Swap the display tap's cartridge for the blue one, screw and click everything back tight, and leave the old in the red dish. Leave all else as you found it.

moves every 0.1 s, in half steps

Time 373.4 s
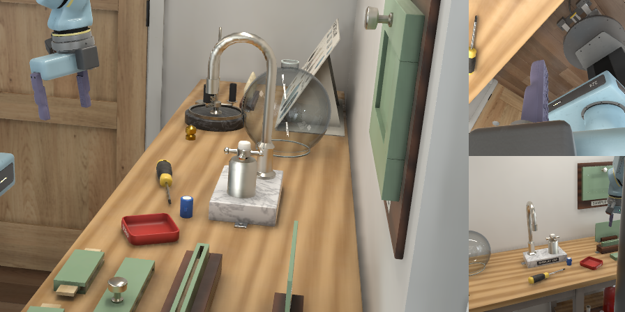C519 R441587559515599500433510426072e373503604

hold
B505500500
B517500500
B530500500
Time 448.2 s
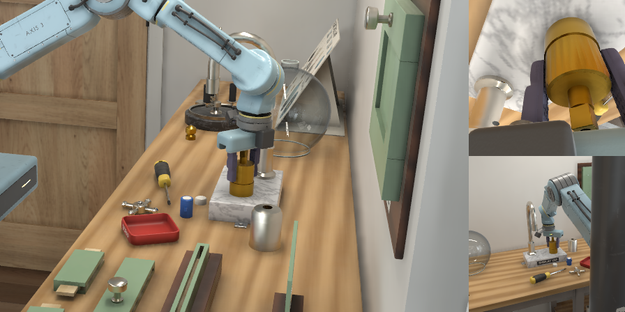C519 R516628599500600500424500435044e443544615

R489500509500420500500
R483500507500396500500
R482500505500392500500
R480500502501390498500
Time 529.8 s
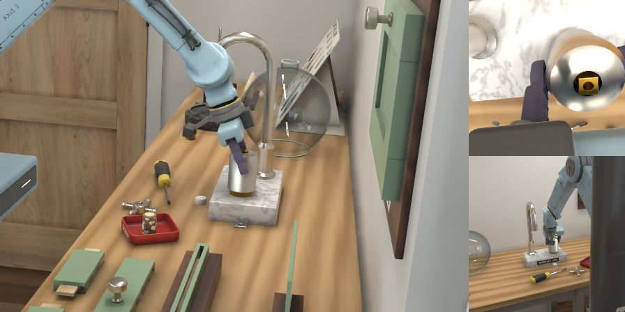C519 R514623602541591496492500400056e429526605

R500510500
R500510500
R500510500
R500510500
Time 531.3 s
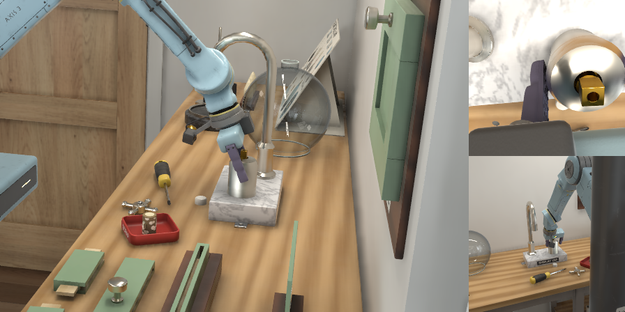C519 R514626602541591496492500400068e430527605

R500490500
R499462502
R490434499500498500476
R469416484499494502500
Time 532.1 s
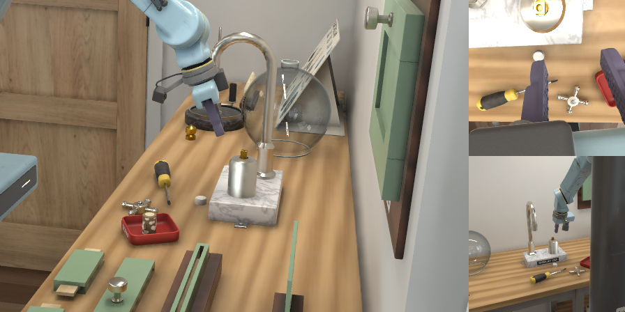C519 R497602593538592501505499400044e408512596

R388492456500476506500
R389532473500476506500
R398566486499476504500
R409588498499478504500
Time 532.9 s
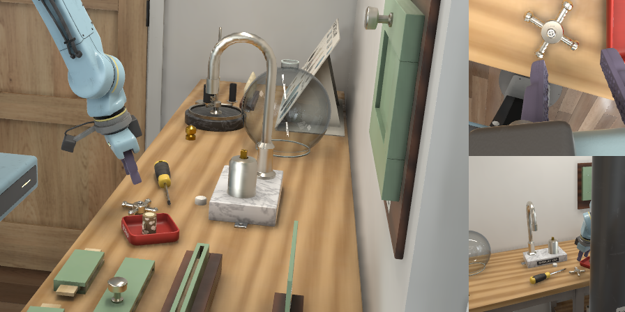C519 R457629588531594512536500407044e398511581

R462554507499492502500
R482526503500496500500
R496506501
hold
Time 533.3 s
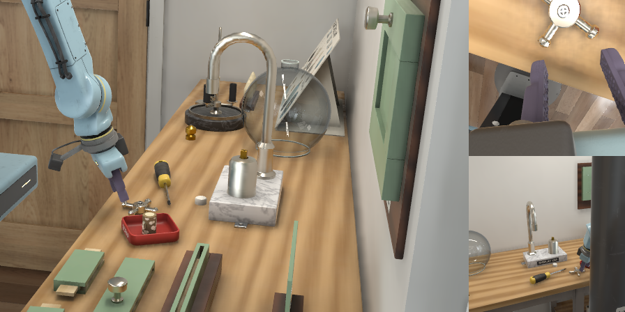C519 R452636589530594513540500408044e402514576

hold
R527512508500498500500
R550526515
R547536516499498502500
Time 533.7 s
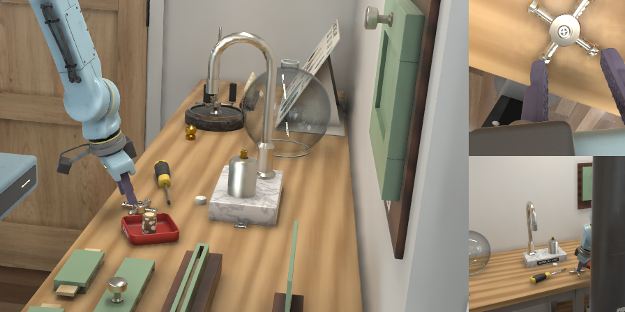C519 R456638590530594513541500409044e408517577

R529536509
R516526501
R507512496
R501502496
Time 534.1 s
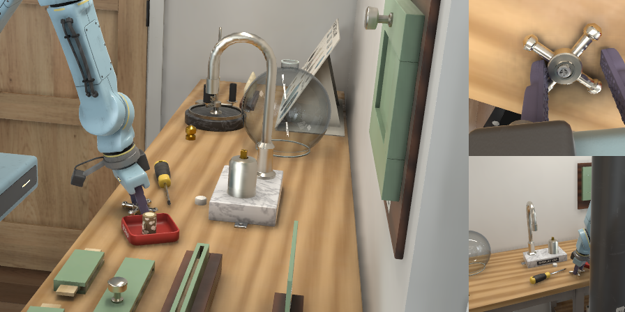C519 R462645592529595513541500409044e415521577

hold
R500500500500500500476
R500500500
hold
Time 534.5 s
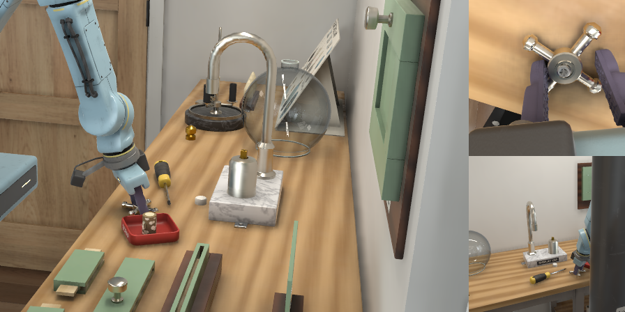C519 R462645592529595513541500409034e415521577

hold
hold
hold
hold
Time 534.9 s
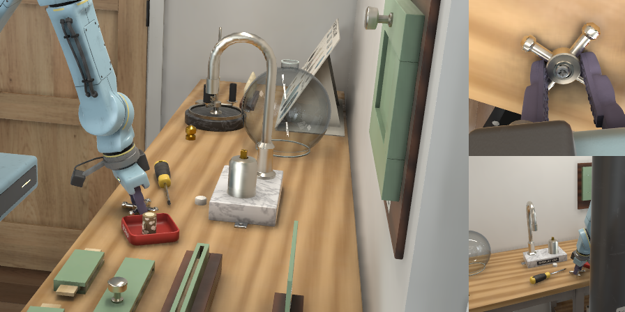C519 R462645591529595513541500409028e415521577

R500502500500500500490
hold
hold
hold
hold
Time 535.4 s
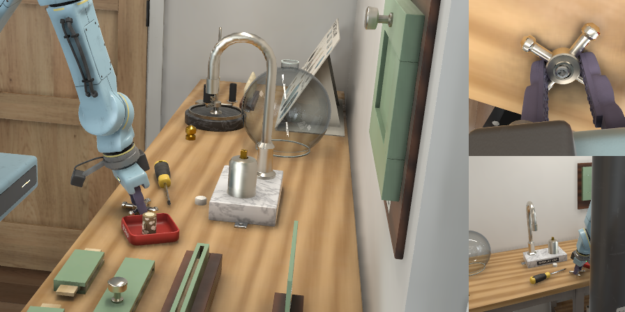C519 R462645591529595513541500409027e415521577

R502474501
R508446502500498500500
R526424504500496500500
R548414506500494500500
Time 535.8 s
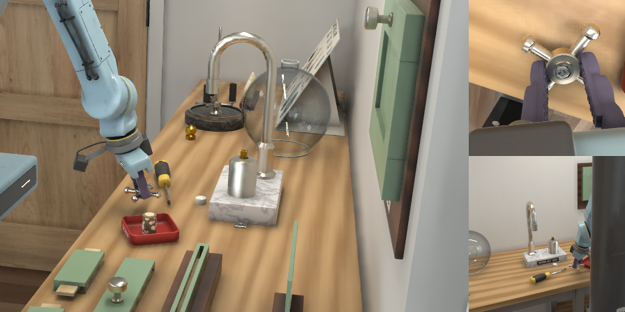C519 R464635592529595513542500409027e408516581

R562406508500494500500
R566404509500494500500
R574408510500492500500
R582420512500490500500
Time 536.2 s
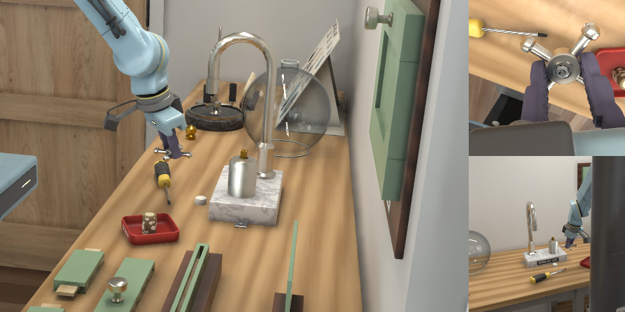C519 R479614594528595515547500412027e403511587

R596438514500488500500
R605462513501488498500
R605492513501490498500
R597512512501490498500
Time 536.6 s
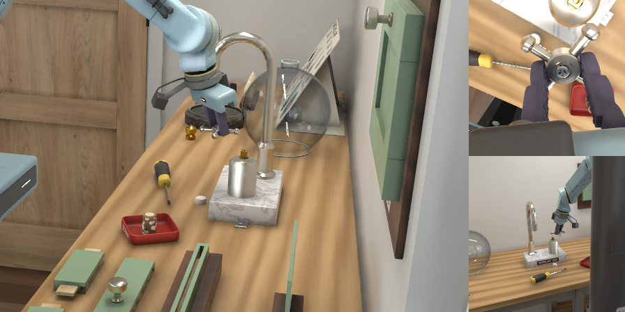C519 R501605597527595517555500416027e415518587

R566528509
R532532505500498500500
R512520502
hold
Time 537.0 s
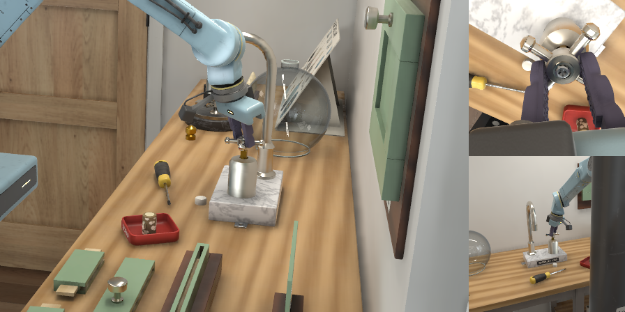C519 R511611598526595518557500418027e424526586

hold
hold
hold
R500504500499502502500
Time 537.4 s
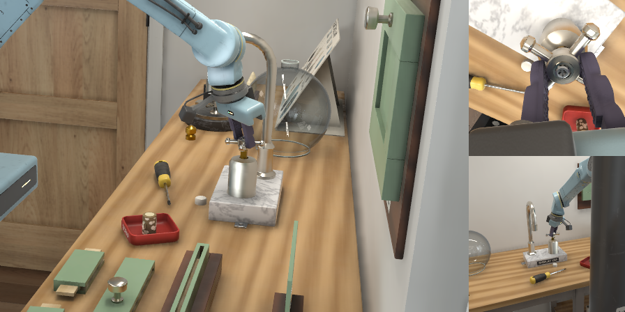C519 R511611598526595518557500418027e424525586

R502508501496504505500
R501510502
R501510502
R500510500
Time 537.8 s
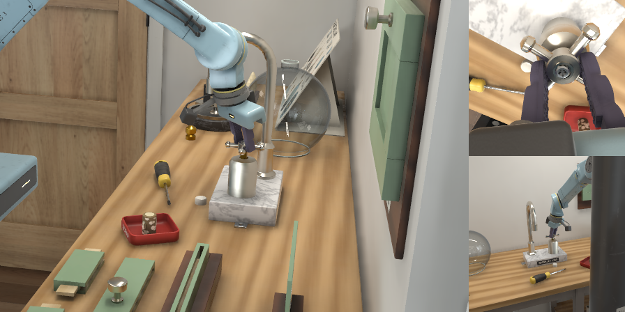C519 R511613599525596516556500417027e426526587

R500510500
R500514500
R502518501
R502522501
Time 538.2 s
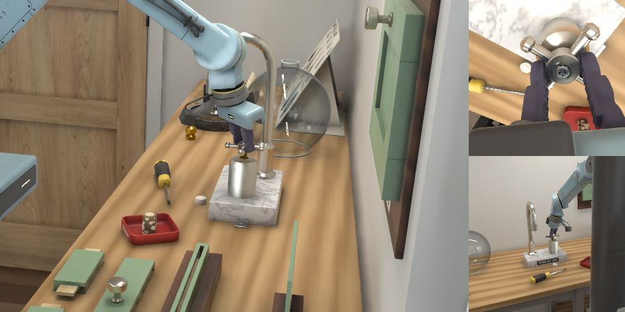C519 R511613598525595516556499417027e426526587

R502502501500500500500
R502500501501500502500
hold
hold
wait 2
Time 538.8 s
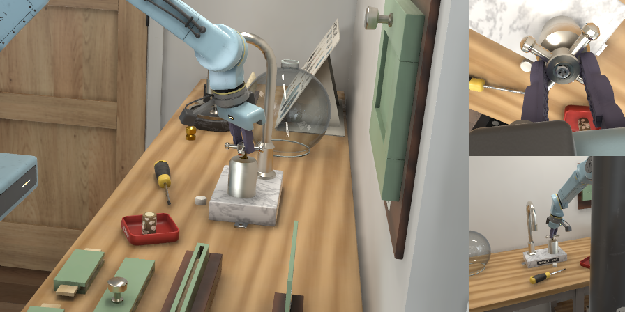C519 R511613598524596516556500417027e426527587

hold
R504502501
R504506501
R504510501
R504510501
R504510501
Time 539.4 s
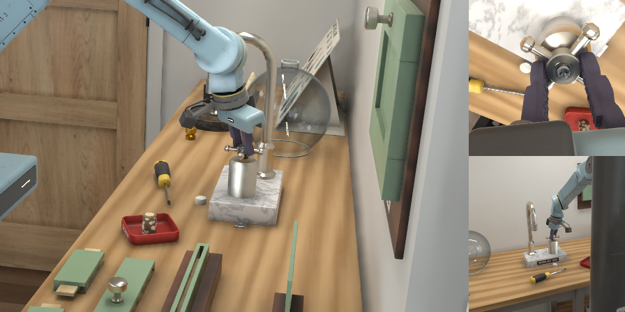C519 R511615598524596516556500417027e426527587

R504510501
hold
R502500501500500500500
hold
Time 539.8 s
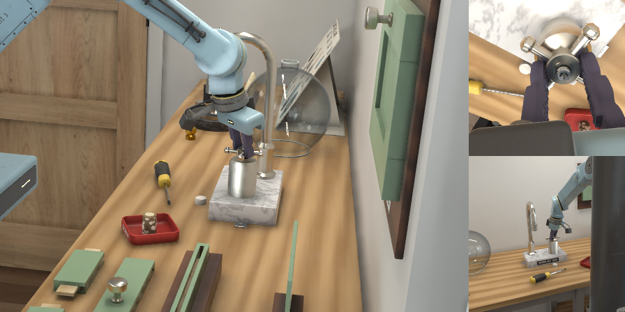C519 R511616598524596516556500417027e427527587

hold
hold
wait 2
R502500501501500498511
hold
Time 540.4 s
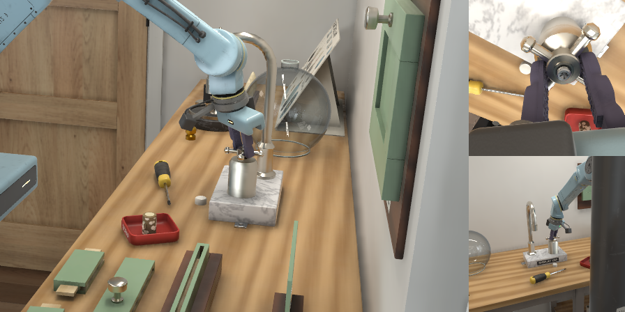C519 R511616598524596516556500417031e427527587

hold
hold
hold
R499476502
R496444505500502500517
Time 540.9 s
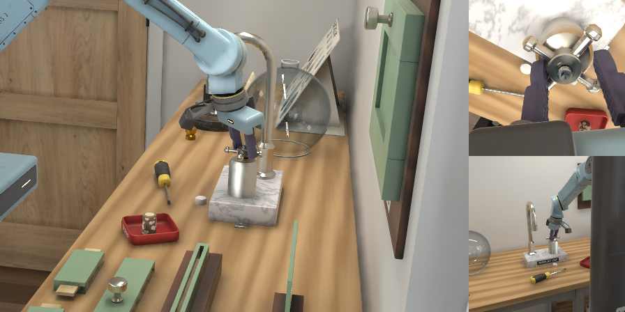C519 R510615599524596516556500417039e426527587

R461442518500526506500
R419464534500558513500
R397486544500576515500
R395498544498580514500
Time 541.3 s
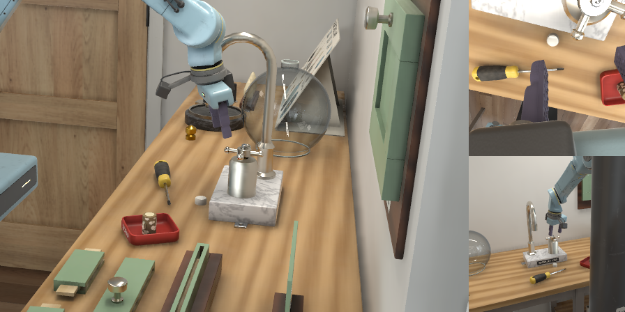C519 R496605605522597508523503403056e414515599

R403508544498578514500
R425516548497574510500
R445522552496570507500
R456526556494566505500
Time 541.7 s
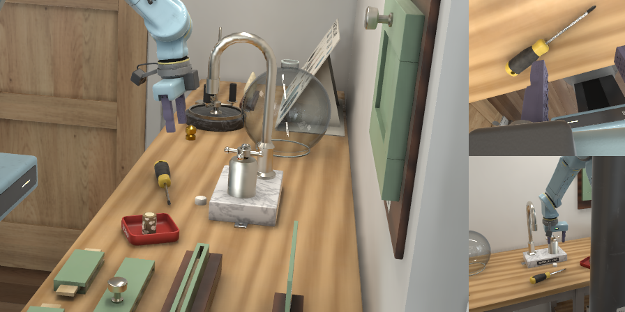C519 R479608615516599496466501406056e405510613

R473532561493566502500
R489538565494566500500
R498544570494566500500
R507548575493568496500
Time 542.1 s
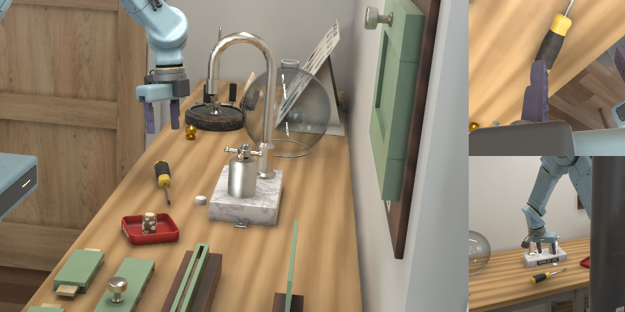C519 R476616629511598485425497433056e408513628

R516556584490572493500
R519554581490566493500
R517546570492558493500
R510530545493538494500
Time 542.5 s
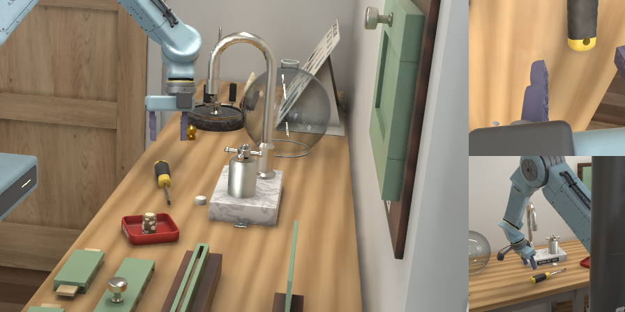C519 R479627647505596473403499477056e415525648

R503512518497516497500
hold
R501500498
hold
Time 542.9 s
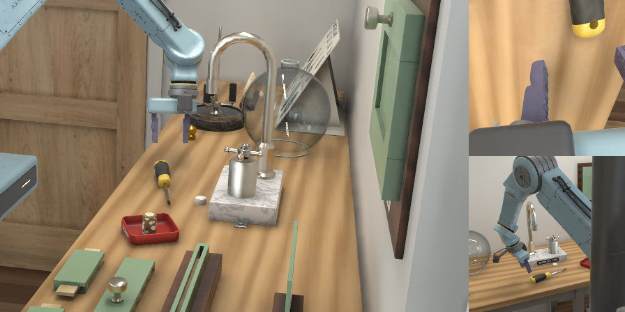C519 R480629649504596472401500484056e416527651

hold
R492516472488498498500
R484532449476498495500
R483542445475498494500
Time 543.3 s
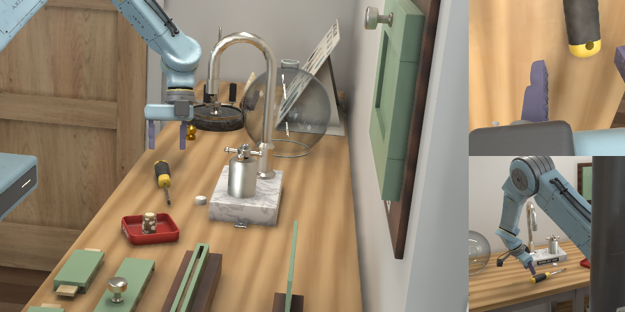C519 R478632643506593463401500483056e415529654

R484546449476498497500
R489550467484498497500
R495546490
R494530498
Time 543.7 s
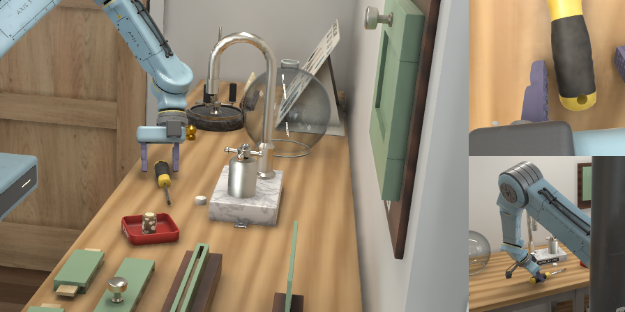C519 R475643636509588453402500482056e417536661

R492516500
hold
hold
R500500500499500502460
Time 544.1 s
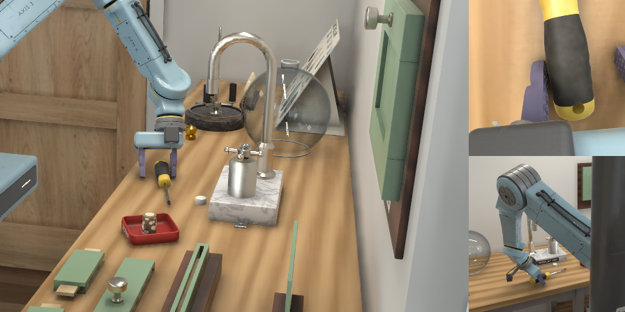C519 R474645636509588453402500482056e418536662

R500500500499500502460
R500500500500500500460
R500500500501500498460
R500500500500500500467
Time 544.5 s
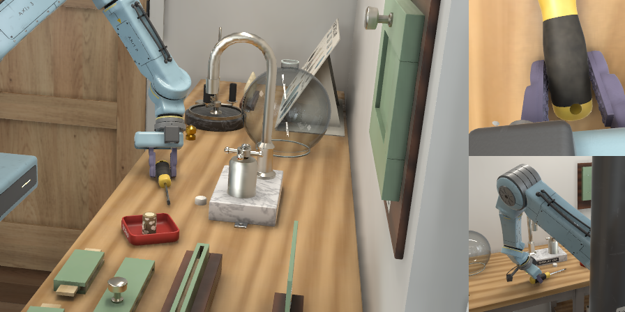C519 R474645636509588453402500482033e418536662

hold
hold
hold
R500466500501500498500
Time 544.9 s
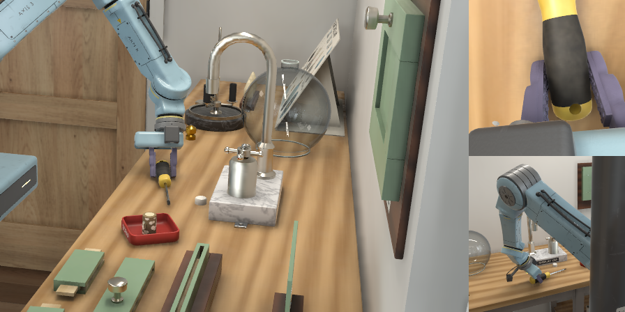C519 R474645636508588453402500482032e418537662

R501432496504504495500
R498402480515516479500
R498390464527530460500
R496380451538540449500
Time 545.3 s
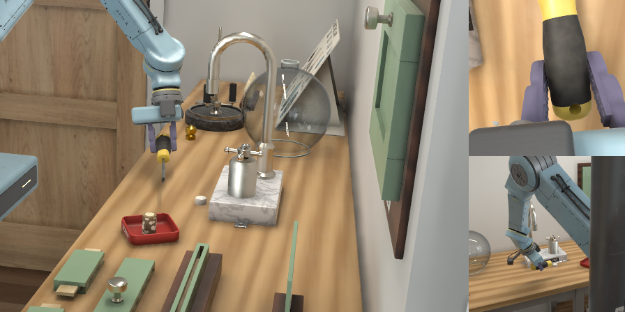C519 R474625632518591462402517495032e407522653

R499382448545544447500
R512386445549546450500
R525392445552544453500
R534408450549536461500
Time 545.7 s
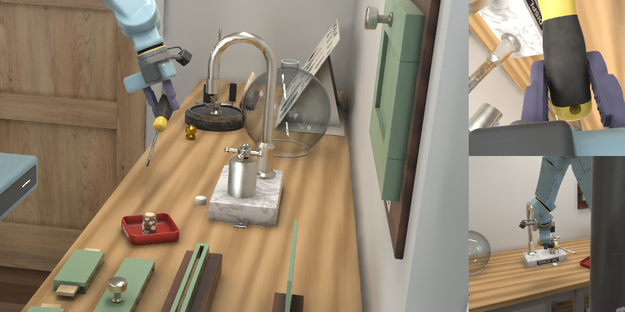C519 R476603622541590482417544534032e389505630

R540424456542530471500
R546434464539526474500
R548442466536522477500
R548448464533518481500
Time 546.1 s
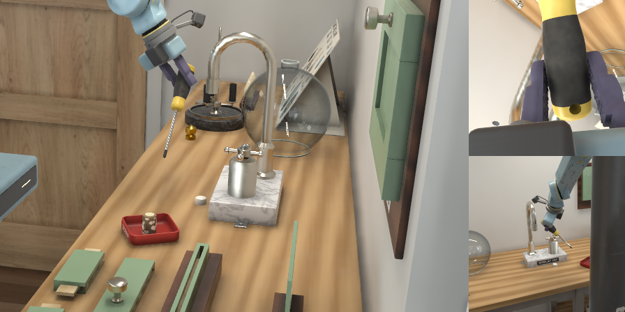C519 R486585611560580501441543568032e385502617

R551452469532516483500
R558450467537518482500
R568444462543520482500
R575442458545520482500
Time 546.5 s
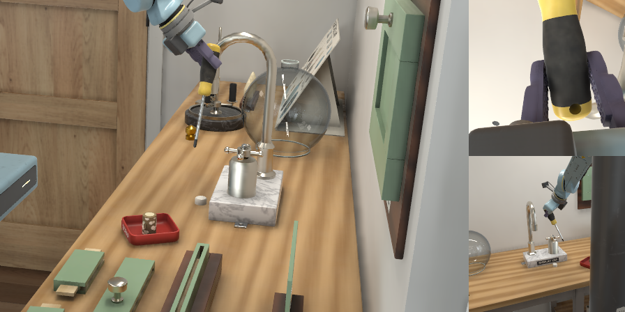C519 R499573603571569513457528586032e390503609

R582440456549518481500
R582444456549516481500
R558480467535512488500
R528516483519506493500
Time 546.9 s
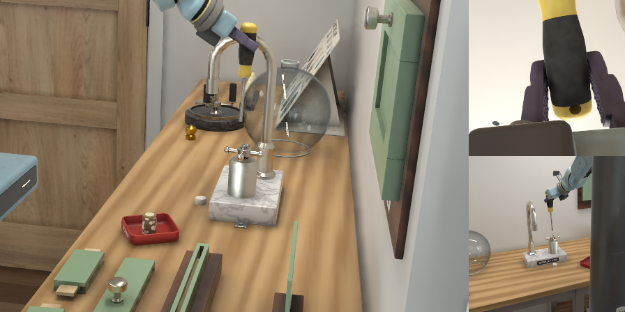C519 R515564594580554524470502596032e400507603

R509522497507502496500
hold
hold
R499500502
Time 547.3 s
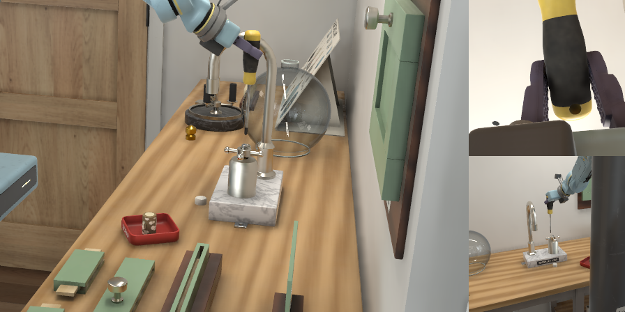C519 R516567594582552525471499596032e402508602

hold
hold
R500506494
R500512487
R499516489
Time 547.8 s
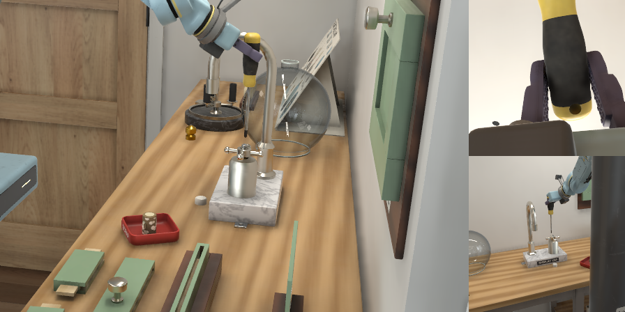C519 R516568592582552525471499596032e402509601

R499518496
R500516500
R500512500
R500512500
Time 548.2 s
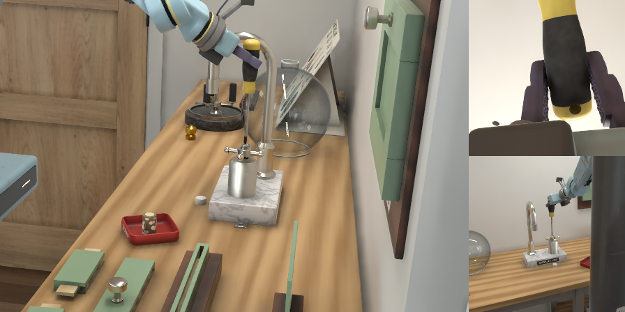C519 R516570592582552525471499596032e403509600

R500514500
R502514501498500501500
hold
hold
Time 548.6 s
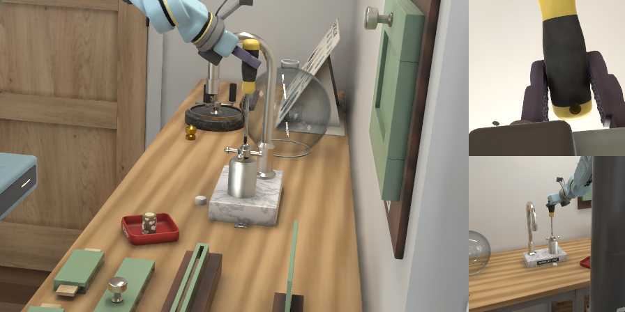C519 R516571592582551525471499596032e403509600

hold
R502508501
R502500501
R501498496
R498498493
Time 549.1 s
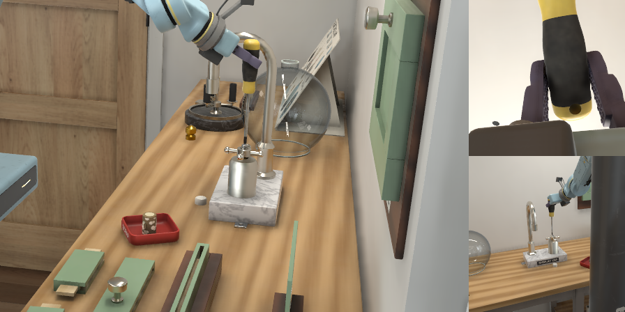C519 R516570591582552524471500596032e403509600

hold
R500502500
R500506500
R500508500
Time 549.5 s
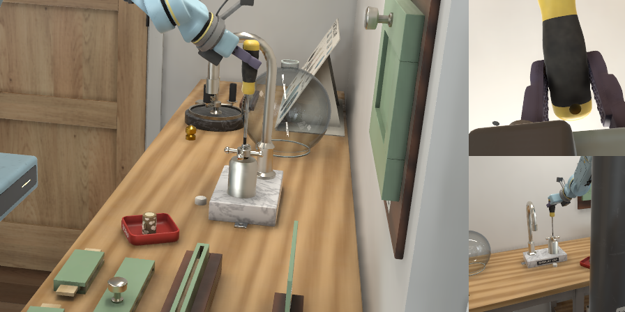C519 R516571591582552525471500596032e403509600

R501508498
R501510498
hold
hold
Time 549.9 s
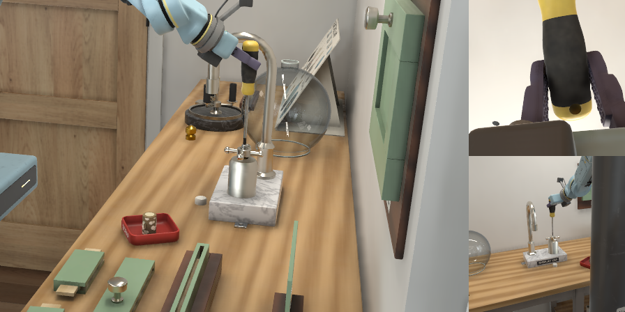C519 R515571591582552525471499596032e403509600

R502510501
hold
R502510501497500503500
R502512501495500509500
R500512500494498519500
